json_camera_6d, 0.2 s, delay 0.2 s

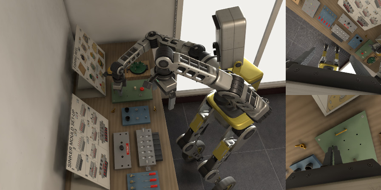R -137 -13 1734, 3 65 76, 16 -75 64, 6. L 79 7 1132, 3 65 76, -50 -64 58, 110. Base. Camera 2166, -3 -65 -76
{"right": {"position": [-0.137, -0.013, 1.734], "rotation": [-0.987, -0.097, 0.127, 0.156, -0.751, 0.642], "gripper": 0.006}, "left": {"position": [0.079, 0.007, 1.132], "rotation": [-0.864, 0.398, -0.310, -0.503, -0.644, 0.576], "gripper": 0.110}, "base": [0.000, 0.000, 0.000]}

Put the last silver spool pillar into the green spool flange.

{"right": {"position": [-0.101, -0.078, 1.752], "rotation": [-0.987, -0.097, 0.126, 0.156, -0.750, 0.643], "gripper": 0.000}, "left": {"position": [0.079, 0.006, 1.132], "rotation": [-0.864, 0.398, -0.310, -0.503, -0.644, 0.576], "gripper": 0.110}, "base": [0.000, 0.000, 0.000]}
